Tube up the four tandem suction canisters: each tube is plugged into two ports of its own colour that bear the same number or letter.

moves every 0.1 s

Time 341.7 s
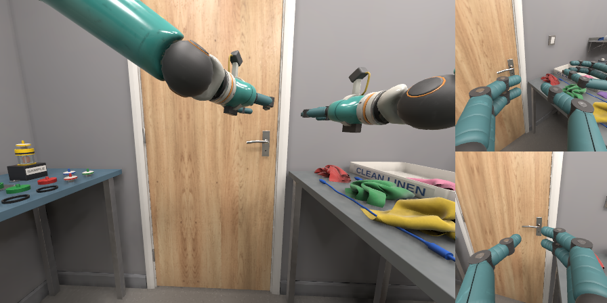C508 R561488364483496598598496517032t500475646i512524647m488524647e607454251 L519484358558510581580507441031t500525645i512476647m488476647e423439295

hold
hold
hold
hold
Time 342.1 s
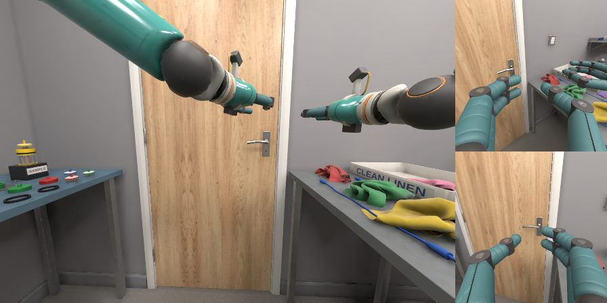C508 R561488364483495598598496517032t500475646i512524647m488524647e607454251 L519484358558510581580507441031t500525645i512476647m488476647e423439295

hold
hold
R501500498498500500500
R502500496495499500500
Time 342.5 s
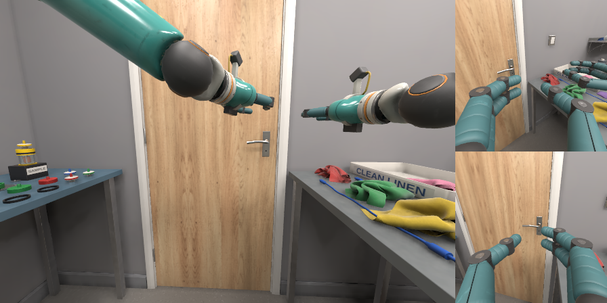C508 R561488363482498598598496518032t500475646i512524647m488524647e607454251 L519484358558510581580507441031t500525645i512476647m488476647e423439295

R505500493491498500500
R507500490488496501500
R509501487484494502500
R511502484481493503500
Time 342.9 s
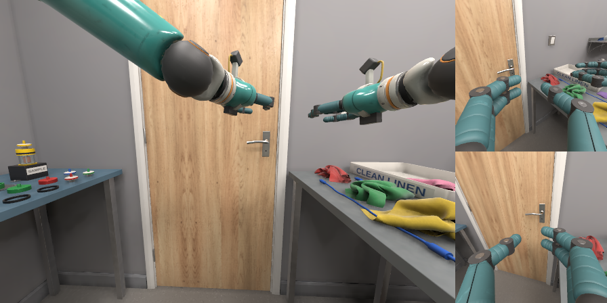C508 R564489358475517595597503524032t500475646i512524647m488524647e610447245 L519484358559509581580507441031t500525645i512476647m488476647e423439295

R512501482481492505500
R513502482481491507500
R514502482483489510500
R514502481485488512500
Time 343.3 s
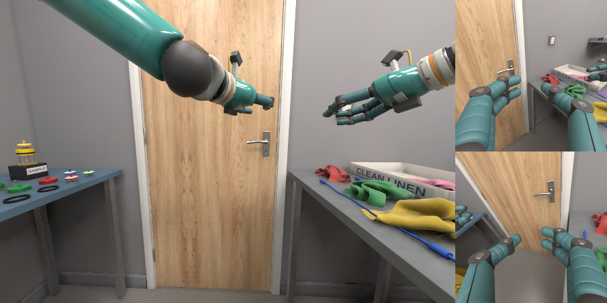C508 R570490350458537583591523535032t500475646i512524647m488524647e616444235 L519484358559509581580507441031t500525645i512476647m488476647e423439295

R515504480486488514500
R515503479488488516500 L500500500
R518505473489488515500
R522507466490488513500
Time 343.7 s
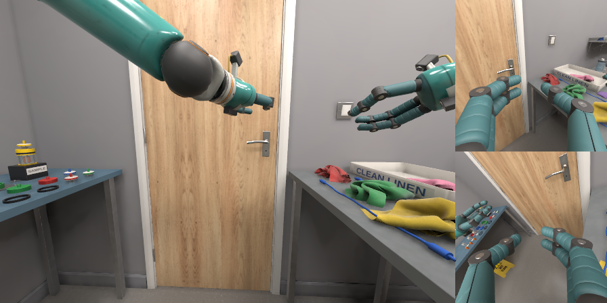C508 R577492339437539567576549544032t500475646i512524647m488524647e624455228 L519484358558510581580507441031t500525645i512476647m488476647e423439295

R524508459488490508500e510503478
R527510455486492503500e507493476
R526509455484495497500
R525510458483497493500
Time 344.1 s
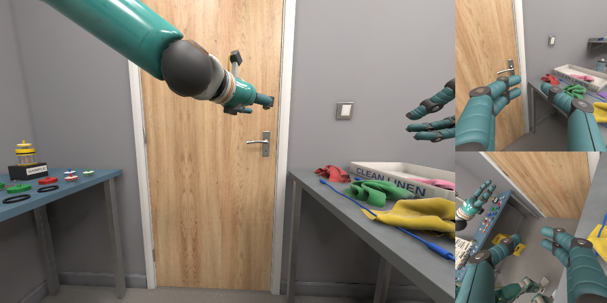C508 R588496319430550551571559539032t500475646i512524647m488524647e627454217 L519484358558509581580507441031t500525645i512476647m488476647e423439295

R520513467482498490500
R516514478483499489500
R512514487484500487500
R509514493484501486500
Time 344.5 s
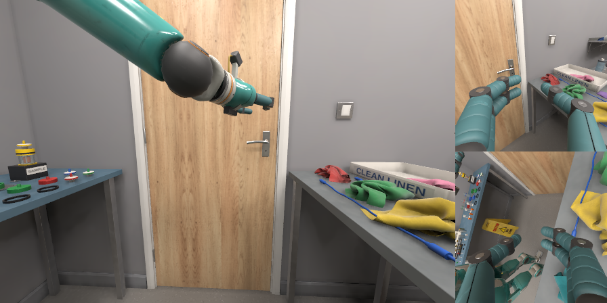C508 R595503310440572535580554525032t500475646i512524647m488524647e627450214 L519484358558510581580507441031t500525645i512476647m488476647e423439295

R506514498485501486500
R504515501486501485500e488487523
R502516505486502484500
R501515509487503483500
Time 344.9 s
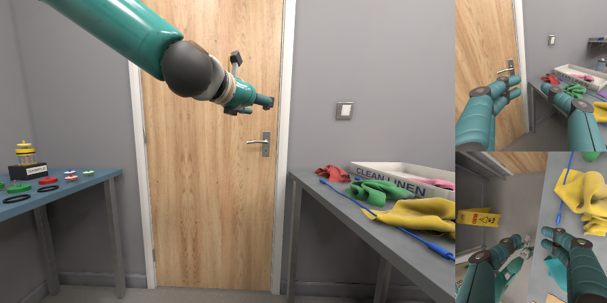C508 R597510310460589519591539512032t500475646i512524647m488524647e622445224 L519484358558510581580507441031t500525645i512476647m488476647e423439295

R500517511488503482500
R499517512490503481500
R498518512491504482500
R498519511493505482500
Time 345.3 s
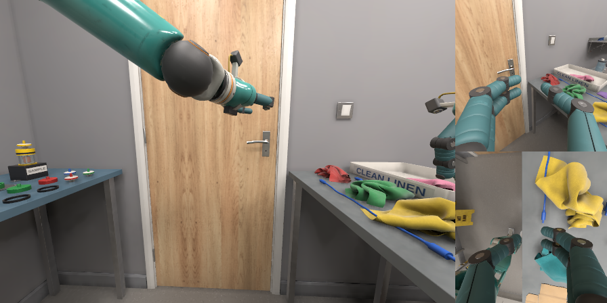C508 R597518315486599506599514503032t500475646i512524647m488524647e613442238 L519484358558510581580507441031t500525645i512476647m488476647e423439295

R499521511494505483500
R500524510495504484500
R501530508497503487500e480505524
R502534506499502491500
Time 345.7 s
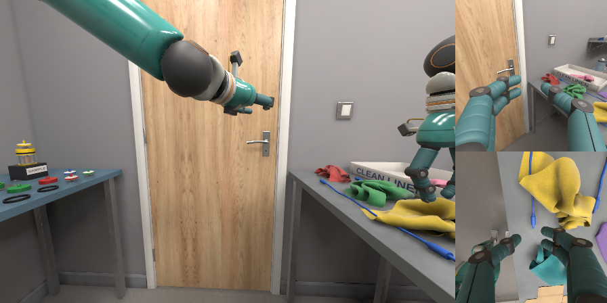C508 R598530319508600500600492497032t500475646i512524647m488524647e604443249 L519484358558510581580507441031t500525645i512476647m488476647e423439295

R503533503500502495500
R503530500
R502521499500500500500
R501513500
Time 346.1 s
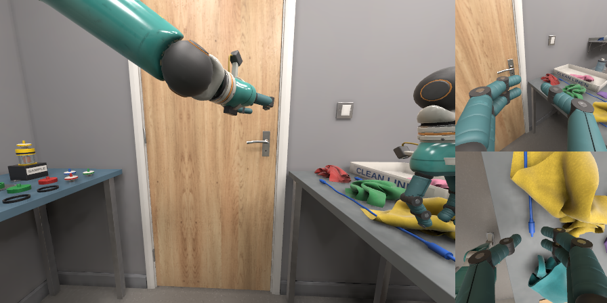C508 R599541319511599499599489495032t500475646i512524647m488524647e602449254 L519484358558510581580507441031t500525645i512476647m488476647e423439295

hold
R500502500
hold
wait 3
R500499499
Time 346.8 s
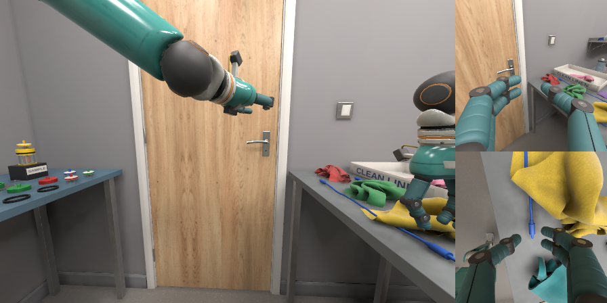C508 R599542319511599499599489495032t500475646i512524647m488524647e602450254 L519484358558509581580507441031t500525645i512476647m488476647e423439295

hold
R500499500
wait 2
R499506500500500497500t500504500i500495500m500495500
R499512501500500493500t500504499i500496499m500496499
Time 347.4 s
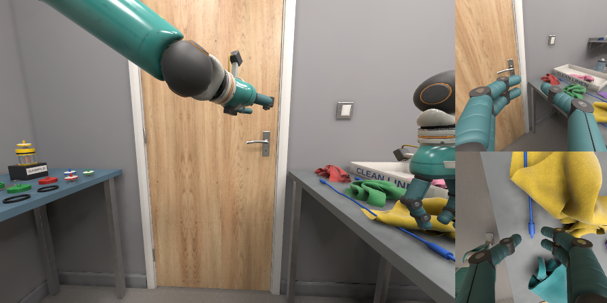C508 R599542319512599500599488495030t500476646i512523647m488523647e602449254 L519484358558509581580507441031t500525645i512476647m488476647e423439295

R500518501499500489500t500513496i500489497m500489497e491510511
R501522501500500488500t500504499i500496499m500497499e493516511
R502521500500500492500t500511496i500491497m500491497e497517507
R503515500t500496502i500503501m500503501
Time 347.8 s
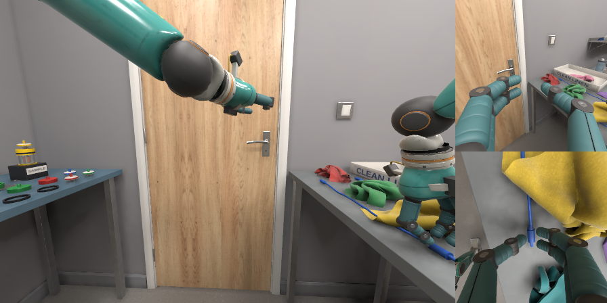C508 R600551320527596499596473495013t500485643i512515645m488515645e599455258 L519484358558509581580507441031t500525645i512476647m488476647e423439295

R504513500i500504502
R502510500m500505502
R501505500
Rt500501502i500496500m500497501
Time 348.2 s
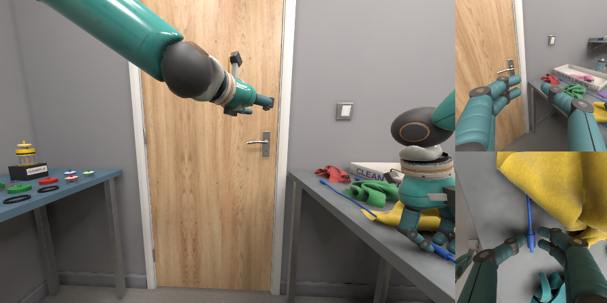C508 R601555320527596499596473495017t500484644i512519647m488518646e599458259 L519484358558509581580507441031t500525645i512476647m488476647e423440295

Rt500501502
Rt500499501i500498499m500498499
R502504499t500507497i500491497m500491497
R501504499500500501500t500510496i500489496m500489496
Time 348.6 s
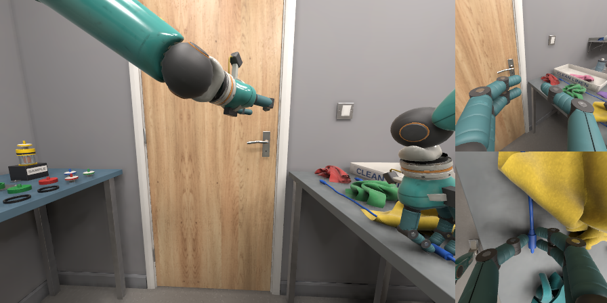C508 R600555320527596499596473495009t500488643i512514646m488515646e599458259 L519484358558510581580507441031t500525645i512476647m488476647e423440295

R499502499500500505500t500513495i500488496m500487496
R495501499500500510500t500508497i500492497m500491497
R492500500500500515500t500503499i500495499m500494498
R491500500500500517500t500500501i500498500m500497499
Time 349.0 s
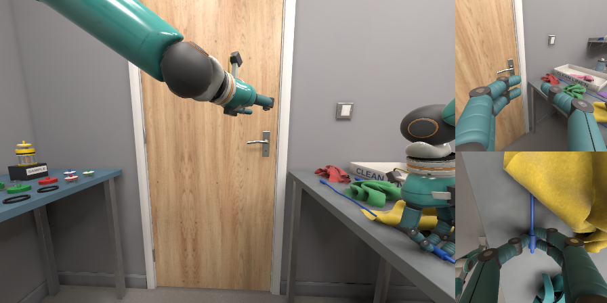C508 R598555320514599499599486495006t500490643i512512646m488514646e603460257 L519484358558510581580507441031t500525645i512476647m488476647e423440295

R492500500501500514500
R495500500501500509500t500501500
Rt500497500i500501500m500501500
Rt500494501i500505501m500503501
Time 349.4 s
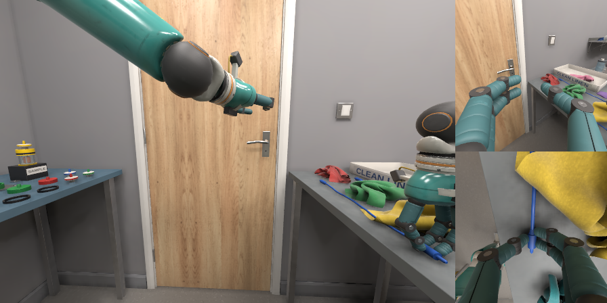C508 R596554320500600500600500495009t500487644i512513646m488514646e606462254 L519484358558510581580507441031t500525645i512476647m488476647e423439295

Rt500493501i500506501m500504501
Rm500504501
hold
R500502500m500501500
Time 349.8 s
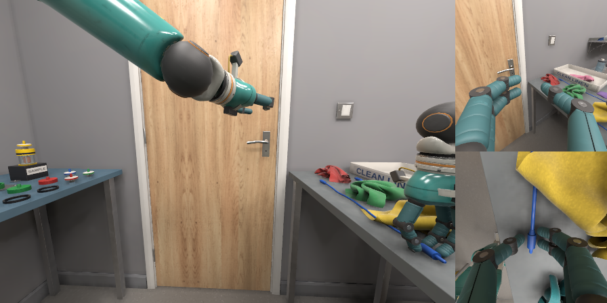C508 R596555320500600500600500495020t500481645i512518647m488518647e606462254 L519484358558509581580507441031t500525645i512476647m488476647e423439295

R500507500
R500508500t500505500i500495500m500494500
Rm500495500
Ri500495500m500495500
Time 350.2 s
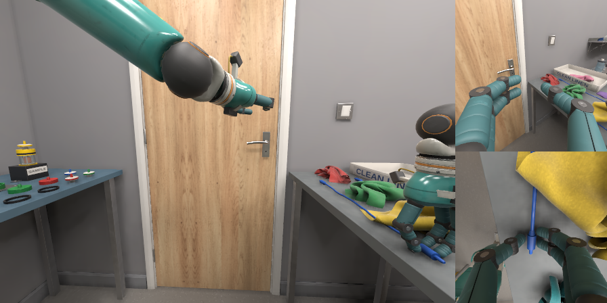C508 R596555320500600501600500495015t500483645i512516647m488515647e606463254 L519484358558509581580507441031t500525645i512476647m488476647e423440296

R500508499t500505500i500495500m500495500
Ri500495500m500495500
Rt500499500i500495500m500500501
Rt500506497i500496498m500496498
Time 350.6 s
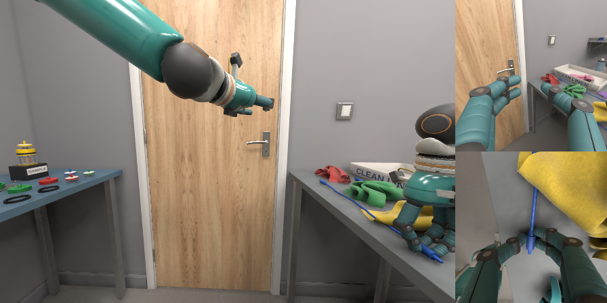C508 R596555321499600501600501495010t500485646i512512647m488512647e606463254 L519484358558510581580507441031t500525645i512476647m488476647e423440296

Rt500518492i500487494m500487494
Rt500528486i500480491m500480491
Rt500528485i500479490m500478490
hold
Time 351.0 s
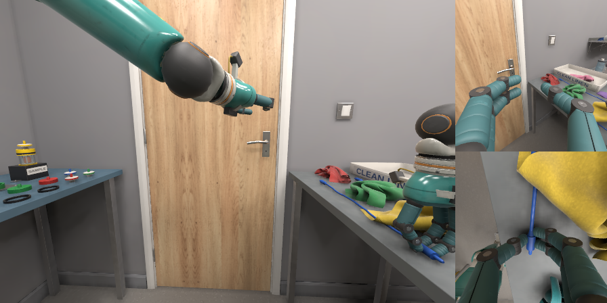C508 R596555321499600501600501495007t500487644i512511646m488511646e606463254 L519484358558509581580507441031t500525645i512476647m488476647e423440296

hold
R501504498 L503501499t500504500i500497500m500496500
R501499498 L505503497
R501491499 L509506493500501500500i500497500m500497500
R500481500 L512509488499502500500
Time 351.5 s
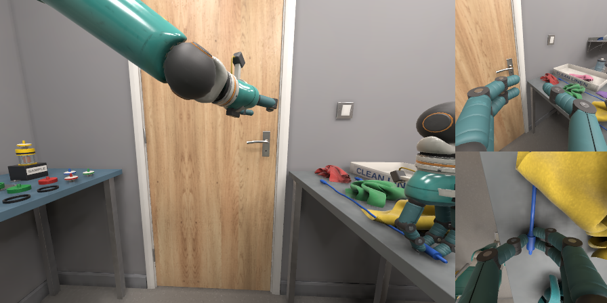C508 R596554320500600500600500495006t500487644i512511646m488512646e607462253 L521485356559510580580507440038t500528645i512473647m488473647e425440296

R499473500 L516512485499503500500
R500469499 L519515482499503500500
R502465499500499501500 L522518480499503500500
R503463498502496502500e505480488 L525520477499504500500
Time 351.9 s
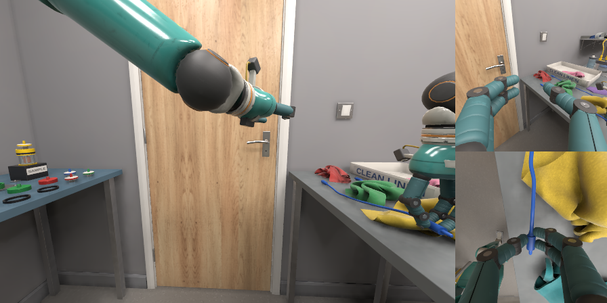C508 R596540320499600501600501496006t500487644i512511646m488512646e608455250 L529491348562511577577506437038t500528645i512473647m488473647e432443298

R507466495505490504500 L528522475499504500500
R512470491509484507500 L528521474499504500500
R515478488512481510500 L526521476498504500500
R515484486513481511500 L524518478499504500500
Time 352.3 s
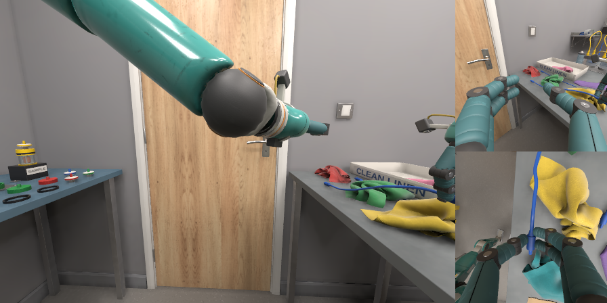C508 R600526317488598513598509518006t500488644i512511646m488512646e616450237 L541500337567512573573505432038t500528645i512473647m488473647e443449300

R513489485513481511500 L523518479499503500500
R512490484514482511500 L523518479499503500500
R514487478515485510500 L523518479499504500500
R517481471516488509500 L522518479499504500500
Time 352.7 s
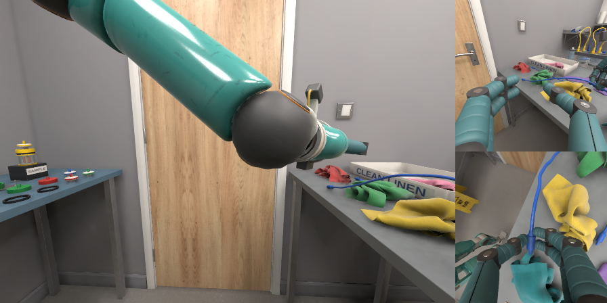C508 R606521309468591528588517545006t500488644i512511646m488512646e626453219 L552508328571513569570504428038t500528645i512473647m488473647e453455301

R520473466516491507500 L520515481499503500500
R522467463516494504500 L518514482499502500500
R523463462515497502500 L516513485499502500500
R523461463514498502500 L516513485499503500500
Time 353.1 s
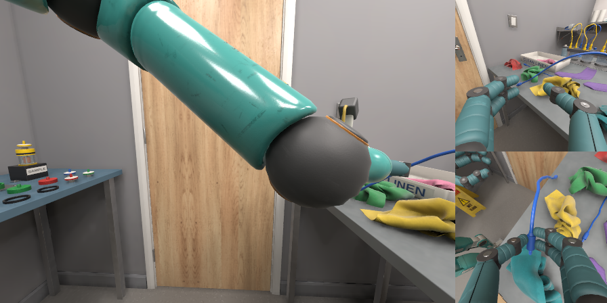C508 R615506294460580545582509557006t500488644i512511646m488512646e630452193 L560515320573514567567503426038t500528645i512473647m488473647e461461300

R522458466512498501500 L517513484499503500500
R519456472510499500500 L519515483499503500500
R512454482507499500500 L521516482499503500500
R507453490 L522517480499503500500
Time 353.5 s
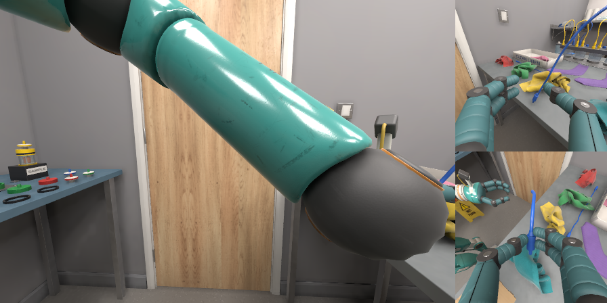C508 R623487282458571556581500559006t500488644i512511646m488512646e627451177 L568521313576515563564502423038t500528645i512473647m488473647e469467298

R503454497501500501500 L521517480499503500500
R501456500 L520516481499503500500
R500462501500500500500 L518513483499503500500
R500469501 L515511486499503500500
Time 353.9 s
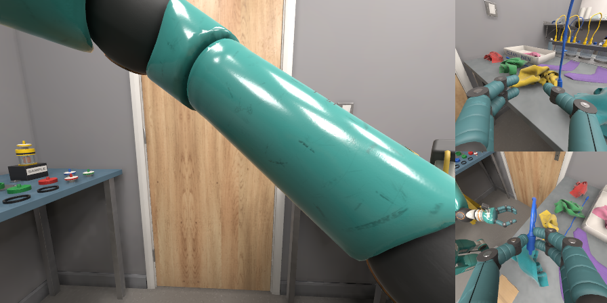C508 R624468280458571557581500559006t500488644i512511646m488512646e627449179 L577527304579516560560501420038t500528645i512473647m488473647e477473294

R500478501 L510508491
R500487500 L505505495
R500495500 L502502498
hold
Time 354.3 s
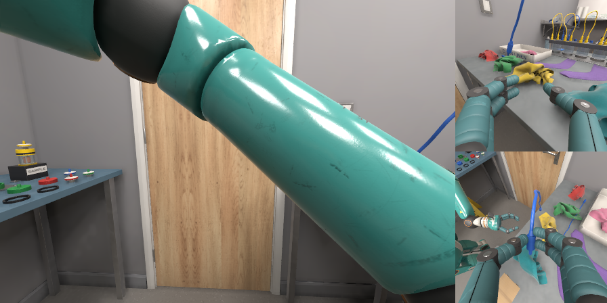C508 R624461280458571557581500559006t500488644i512511646m488512646e627449181 L580530301580516558559500419038t500528645i512473647m488473647e480476292

hold
hold
hold
R500500500
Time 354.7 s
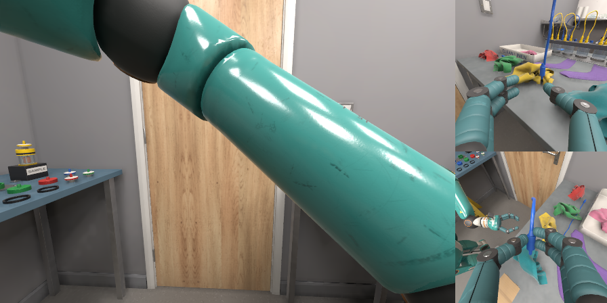C508 R624461280458571557581500559006t500488644i512511646m488512646e627449181 L580530301580516558559500419038t500528645i512473647m488473647e480476292

hold
hold
hold
hold
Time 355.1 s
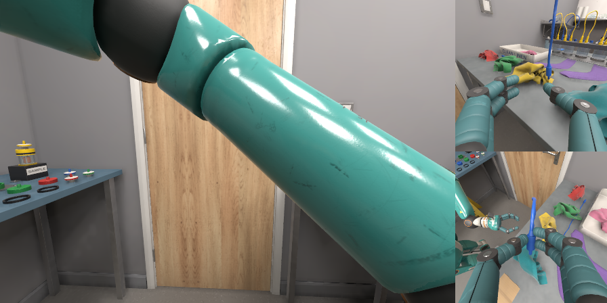C508 R624461280458571557581500559006t500488644i512511646m488512646e627449181 L580530302580516558559500419038t500528645i512473647m488473647e480476292

hold
hold
hold
hold
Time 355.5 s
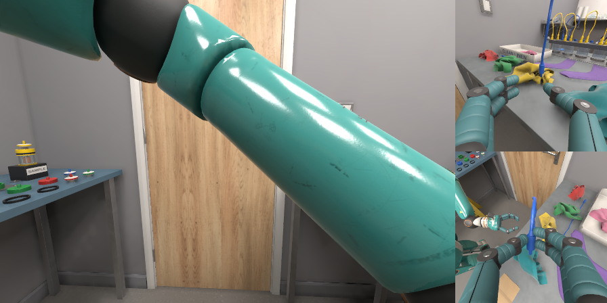C508 R624461280458571557581500559006t500488644i512511646m488512646e627449181 L580530302580516558559500419038t500528645i512473647m488473647e480476292

hold
hold
hold
hold
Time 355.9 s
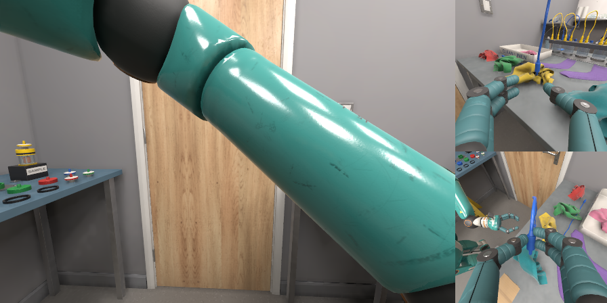C508 R624461280458571557581500559006t500488644i512511646m488512646e627449181 L580530302580516558559500419038t500528645i512473647m488473647e480476292

hold
hold
hold
hold
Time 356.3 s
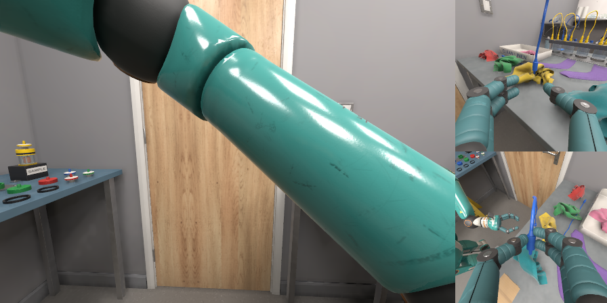C508 R624461280458571557581500559006t500488644i512511646m488512646e627449181 L580530302580516558559500419038t500528645i512473647m488473647e480476292

hold
hold
hold
hold
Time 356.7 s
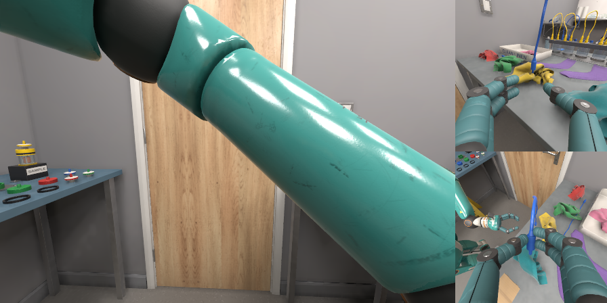C508 R624461280458571557581500559006t500488644i512511646m488512646e627449181 L580530302580516558559500419038t500528645i512473647m488473647e480476292

hold
hold
hold
hold
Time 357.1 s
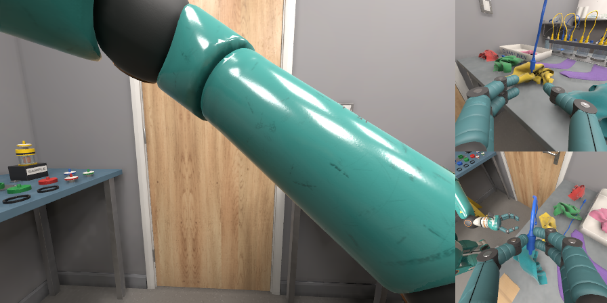C508 R624461280458571557581500559006t500488644i512511646m488512646e627449181 L580530302580516558559500419038t500528645i512473647m488473647e480476292

hold
hold
hold
hold
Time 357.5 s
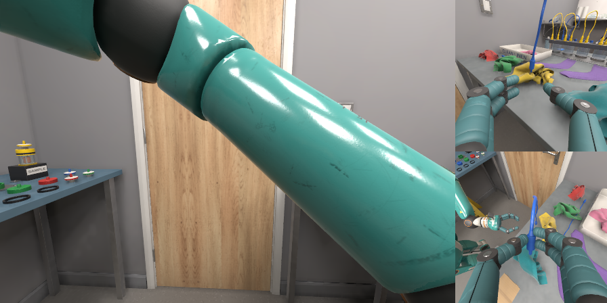C508 R624461280458571557581500559006t500488644i512511646m488512646e627449181 L580530302580516558559500419038t500528645i512473647m488473647e480476292

L503500502501500499500
L508500505502500499500
L514500510503501499500
L520500514504501498500
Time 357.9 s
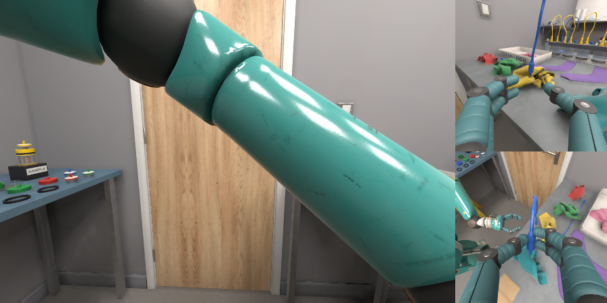C508 R624461280458571557581500559006t500488644i512511646m488512646e627449181 L585530305580512558559502419038t500528645i512473647m488473647e482477291

L523500517505500498500
L524499517506500498500
L523499516505500498500
L521500514504500498500i500501500
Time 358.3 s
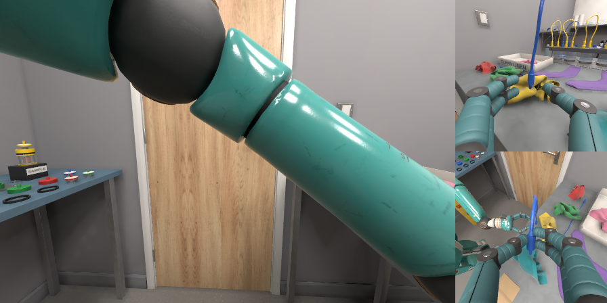C508 R624461280458571557581500559006t500488644i512511646m488512646e627449181 L595530312580505559559507419038t500528645i512473647m488473647e487482287

L518500513t500495499i500504499m500504499
L515500511t500497500i500504500m500504500
L512500509t500495499i500504499m500504499
L509501505t500486496i500512497m500511497
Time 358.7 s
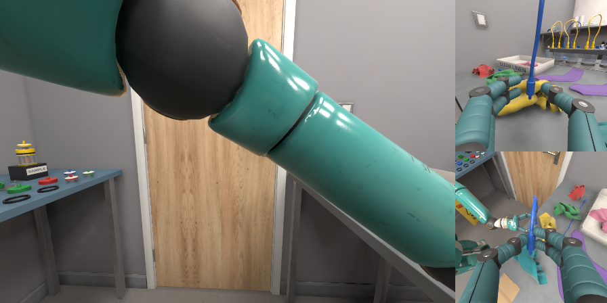C508 R624461280458571557581500559006t500488644i512511646m488512646e627449181 L601530317580504559559507420029t500524645i512477646m488477646e492486283

L504500503t500497500i500503500m500503500
Lt500490497i500508498m500509498
Lt500506503i500495502m500496502
L500500500t500506502
